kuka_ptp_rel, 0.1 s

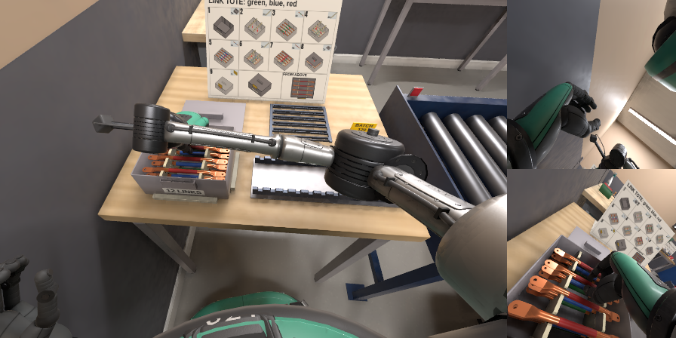R joints 65 5 -77 91 14 -100 88, 508 76 71, 13 -2 -99, 95 -28 13, 1, tips 15 35 124, 16 58 125, 7 44 65, -10 41 57, -21 39 53. L joints -56 17 -3 124 24 82 65, 205 245 193, 65 -45 61, -16 -87 -46, 21, tips 15 -29 124, 21 -64 126, 4 -65 125, -12 -65 122, -28 -67 110. Torso joints 280. Base. Head -10 49. Camera 114 -13 481, 58 -11 -81, -17 -99 1

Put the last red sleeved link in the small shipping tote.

R: GRIP(4.4)
R: SET_index({index_x -0.1, index_y 0.9, index_z -0.5})
R: SET_middle({middle_x 0.1, middle_y 0.1, middle_z 1.7})
R: SET_ring({ring_x -0.6, ring_y -0.3, ring_z 1.6})
R: SET_little({little_x -0.2, little_y -0.4, little_z 1.1})
